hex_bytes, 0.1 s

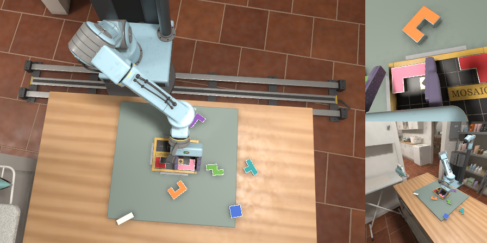R -22 981 63, -6 62 -78, -100 -1 7, 63. Base. Camera 1028, -1 98 22, 100 1 0

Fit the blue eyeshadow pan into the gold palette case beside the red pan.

88D76F81C81E8097E91FE800800800
